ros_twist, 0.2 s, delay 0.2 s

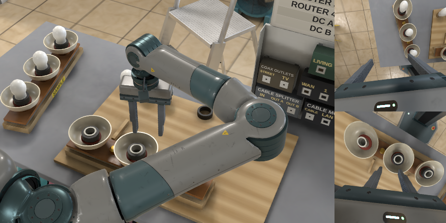R 501 -208 1004, 0 0 -100, -27 96 0, 59. L 563 410 1205, 0 0 -100, 0 -100 0, 128. Base. Camera -264 -633 1917, 65 31 -70, 43 -90 -1

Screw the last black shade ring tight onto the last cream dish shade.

right_twist: {linear: {x: 0.266, y: -0.083, z: -0.067}, angular: {x: -0.01, y: 0.01, z: 1.33}}
right_gripper: {position: 0.062}
left_twist: {linear: {x: 0.000, y: 0.000, z: 0.000}, angular: {x: 0.00, y: 0.00, z: 0.00}}
left_gripper: {position: 0.128}
cmd_vel: {linear: {x: 0.000, y: 0.000}, angular: {z: 0.00}}
